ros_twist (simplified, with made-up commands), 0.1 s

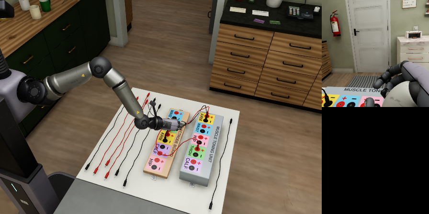R 295 -716 212, 79 -27 -55, -21 -96 17, 10, tips 14 23 91, 14 55 92, 6 36 62, -8 34 55. Base. Camera -590 -945 1185, 67 25 -69, 35 -94 1

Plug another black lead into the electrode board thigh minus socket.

twist: {linear: {x: 0.138, y: 0.294, z: -0.155}, angular: {x: 0.37, y: 0.71, z: 0.24}}
gripper: {position: 0.010}
thumb: {thumb_x: 0.000, thumb_y: 0.000, thumb_z: 0.000}
index: {index_x: 0.000, index_y: 0.000, index_z: 0.000}
middle: {middle_x: 0.000, middle_y: 0.000, middle_z: 0.000}
ring: {ring_x: 0.000, ring_y: 0.000, ring_z: 0.000}
cmd_vel: {linear: {x: 0.000, y: 0.000}, angular: {z: 0.00}}
